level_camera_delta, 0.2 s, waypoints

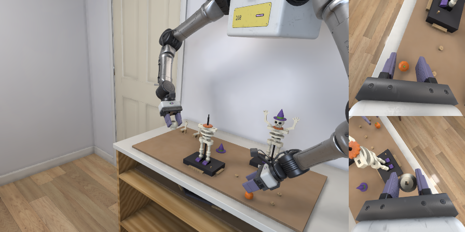R 18 362 985, 29 71 -64, -91 0 -41, 39. L 304 493 733, -62 70 35, 49 0 87, 47. Base. Camera 1366, 2 32 95, 100 -5 0

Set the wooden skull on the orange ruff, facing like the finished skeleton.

R543461491501465499491 L499500500 B500500500
